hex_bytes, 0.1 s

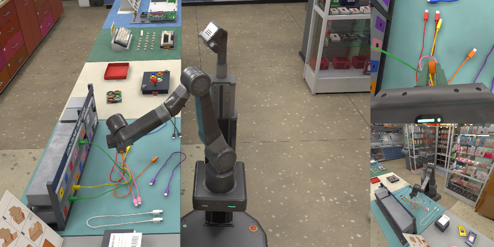R -325 1104 1493, -9 90 44, 98 -1 21, 15. Base. Camera 1228, -2 54 84, 100 3 0

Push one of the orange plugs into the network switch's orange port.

7B871B7E68CF81268CFFF800800800
